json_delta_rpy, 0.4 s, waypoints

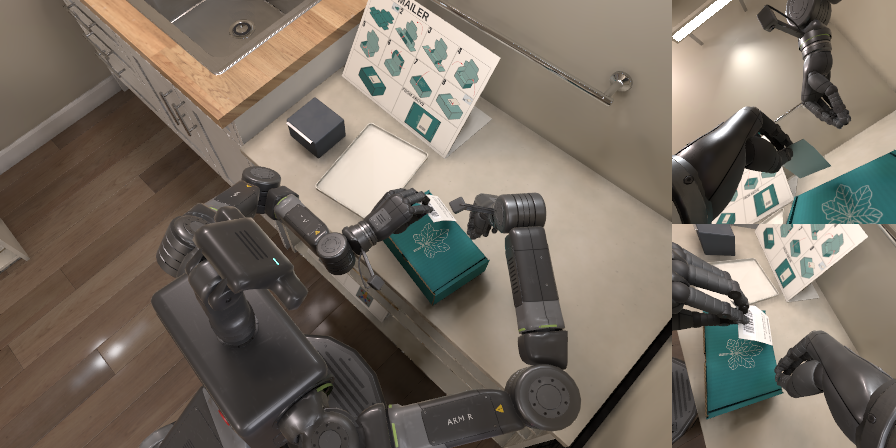R 534 -70 953, -27 -4 -96, 69 69 -22, 0, tips 15 41 123, 21 51 125, 4 50 125, -12 51 122, -28 53 109. L 490 34 966, 84 -10 -53, -53 6 -85, 0, tips 15 -41 123, 21 -52 126, 4 -54 124, -13 -50 121, -28 -50 109. Base. Camera 65 -318 1979, 22 40 -89, 78 -63 -9

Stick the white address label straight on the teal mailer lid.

{"right": {"position": {"x": -0.1, "y": -1.0, "z": -0.1}, "thumb": {"thumb_x": 0.1, "thumb_y": 2.1, "thumb_z": -0.3}, "index": {"index_x": -0.3, "index_y": -2.7, "index_z": -1.0}, "middle": {"middle_x": -0.4, "middle_y": -0.8, "middle_z": -0.2}, "ring": {"ring_x": 0.0, "ring_y": 0.2, "ring_z": 0.0}, "little": {"little_x": 0.0, "little_y": 0.7, "little_z": 0.0}}, "left": {"position": {"x": -21.0, "y": -48.4, "z": -17.3}, "rotation": {"roll": 0.0, "pitch": 0.1, "yaw": -1.5}, "thumb": {"thumb_x": 1.0, "thumb_y": -6.0, "thumb_z": -2.0}, "index": {"index_x": -0.9, "index_y": 6.5, "index_z": -2.3}, "middle": {"middle_x": 0.1, "middle_y": 2.3, "middle_z": -1.2}, "ring": {"ring_x": -0.3, "ring_y": 0.6, "ring_z": 0.6}, "little": {"little_x": 0.1, "little_y": 0.0, "little_z": 0.0}}, "base": {"forward": 0.1, "left": 0.0, "turn_left": 0.0}}
